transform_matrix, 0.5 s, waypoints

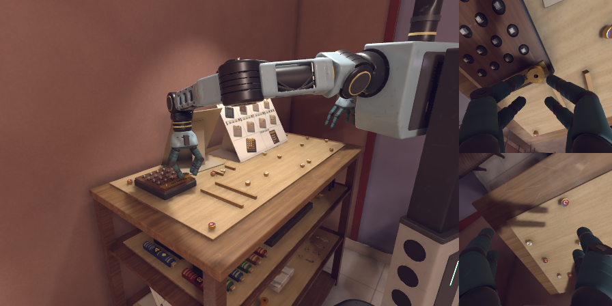R 487 -227 135, 15 0 -99, 0 100 0, 112, tips 19 -66 131, 19 66 131, -19 66 131, -19 -66 131. L 362 571 75, -14 0 -99, -5 -100 0, 29, tips 18 22 131, 19 -23 131, -19 -22 131, -19 22 131. Base. Camera -429 790 418, 86 -40 -33, -43 -90 0
right matrix: -0.989 0.003 0.151 0.487 0.002 1.000 -0.002 -0.227 -0.151 -0.002 -0.989 0.135; gripper: 0.112; thumb: 0.019 -0.066 0.131; index: 0.019 0.066 0.131; middle: -0.019 0.066 0.131; ring: -0.019 -0.066 0.131
left matrix: 0.989 -0.049 -0.143 0.362 -0.049 -0.999 0.004 0.571 -0.143 0.003 -0.990 0.075; gripper: 0.029; thumb: 0.018 0.022 0.131; index: 0.019 -0.023 0.131; middle: -0.019 -0.022 0.131; ring: -0.019 0.022 0.131
base: 0.000 0.000 0.000

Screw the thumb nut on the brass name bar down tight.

right matrix: -0.989 0.003 0.151 0.487 0.002 1.000 -0.003 -0.227 -0.151 -0.002 -0.989 0.135
left matrix: 0.975 0.168 -0.142 0.362 0.166 -0.986 -0.028 0.567 -0.144 0.004 -0.990 0.073; gripper: 0.028; thumb: 0.019 0.023 0.132; index: 0.019 -0.022 0.131
